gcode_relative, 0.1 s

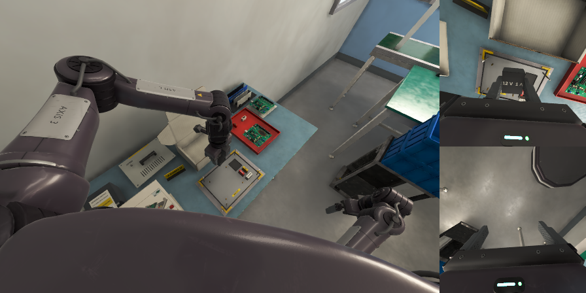R 318 -469 48, 0 0 -100, 0 100 0, 110. L 435 71 140, -1 0 -100, 90 -43 -1, 43. Base. Head 10 58. Camera 124 11 741, 52 9 -85, 17 -99 0

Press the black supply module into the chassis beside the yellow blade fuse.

T1 G91 G1 X0.0 Y-0.4 Z-0.2
T2 G91 G1 X9.5 Y-19.6 Z-12.3 A0.0 B-0.1 C-3.2 S32.8
